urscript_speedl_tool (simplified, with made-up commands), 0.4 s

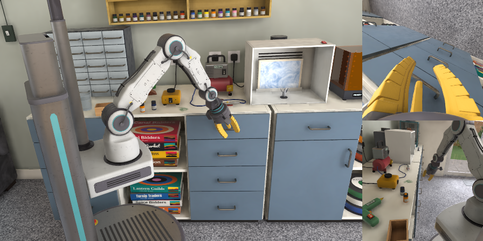R 204 608 1251, 44 87 21, -75 49 -44, 47. Camera 987, -2 40 92, 100 5 0

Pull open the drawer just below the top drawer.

speedl(in_tool([-0.001, 0.102, 0.177, 0.01, 0.01, 0.00]), a=5)
rq_move(138)
